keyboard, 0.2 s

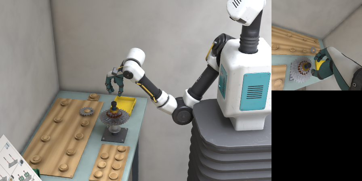R -89 971 1584, 0 100 0, -75 0 66, 34, tips 15 23 124, 24 71 125, 6 72 125, -10 40 66, -21 39 60. Base. Camera 1208, 0 52 85, 100 0 0

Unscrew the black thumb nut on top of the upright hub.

> a3 f12 e1
